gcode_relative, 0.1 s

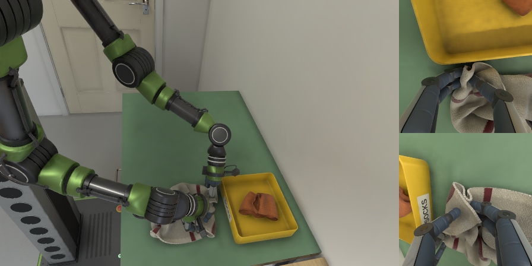R 464 -303 889, 30 6 -95, -93 -21 -31, 17, tips 0 -17 145, 12 17 146, -12 17 147. L 526 -181 869, 0 0 -100, -22 -97 0, 8, tips 0 13 146, 12 -11 148, -12 -13 147. Base. Camera 290 -653 1664, 23 68 -70, 97 -21 12

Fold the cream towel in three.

T1 G91 G1 X1.2 Y0.4 Z0.4 A0.0 B0.0 C0.0 S8.7
T1 M100 (thumb) 0.0 1.5 0.0
T1 M100 (index) 0.0 -1.4 0.0
T1 M100 (middle) 0.0 -1.4 0.0
T2 G91 G1 X-0.1 Y-0.3 Z0.5 A0.0 B0.0 C0.0 S0.0
T2 M100 (thumb) 0.0 -1.8 0.6
T2 M100 (middle) 0.0 1.4 0.3
